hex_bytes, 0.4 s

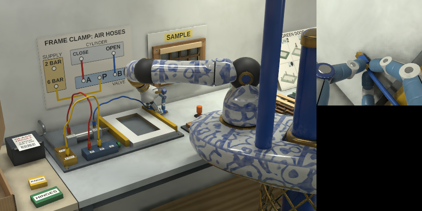R -6 761 1776, 47 84 28, -72 55 -42, 8, tips 0 -14 144, 10 3 143, -11 4 143. Base. Camera 1587, -1 38 92, 100 2 0

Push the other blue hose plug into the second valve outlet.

8017EB7B8800800800F8180080E8097F77F180380F7F6801800800800
